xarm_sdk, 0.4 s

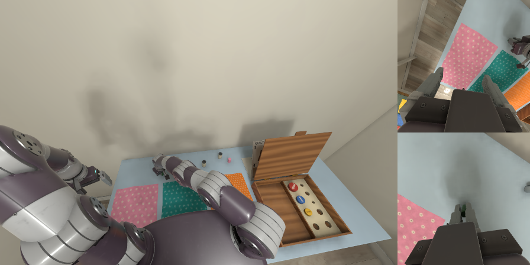R 504 195 38, 18 15 -97, 65 -76 0, 13. L 307 407 333, 1 0 -100, 34 -94 0, 94. Base. Camera 22 -8 926, 68 -9 -72, -14 -99 0
right.set_servo_cartesian([503.8, 194.7, 38.4, 179.8, -13.3, 40.4])
right.set_gripper_position(118)
left.set_servo_cartesian([307.3, 406.8, 333.0, -180.0, -0.3, 19.8])
left.set_gripper_position(850)
base.move(0.0, 0.0, 0.0)

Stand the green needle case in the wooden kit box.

right.set_servo_cartesian([497.0, 187.1, 83.0, 179.8, -13.4, 40.4])
right.set_gripper_position(83)
left.set_servo_cartesian([307.5, 406.9, 332.9, -180.0, -0.4, 19.8])
base.move(0.1, -0.1, 0.0)
